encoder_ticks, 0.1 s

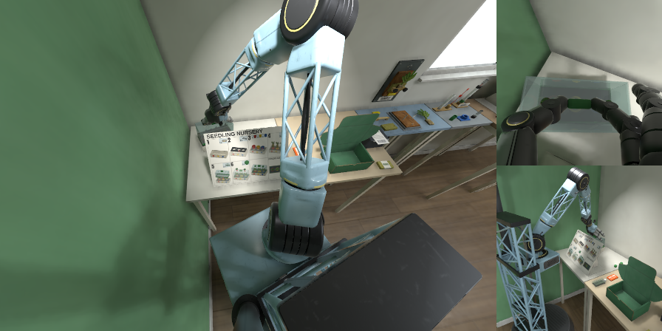R joints 35 35 42 119 77 -19 0, 785 -7 178, 59 1 -81, 1 -100 0, 34, tips 0 -30 175, 30 94 176, 0 28 178, -30 98 175. Torso joints 503. Base. Camera 4 170 843, 51 -26 -82, -46 -89 0
2444,2448,2527,3397,2924,1829,2053,34,0,-30,175,30,94,176,0,28,178,-30,98,175,503,0,0,2048

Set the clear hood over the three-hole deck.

2422,2451,2510,3381,3001,1823,1981,20,0,-18,172,30,94,176,0,7,170,-30,95,176,503,0,0,2048
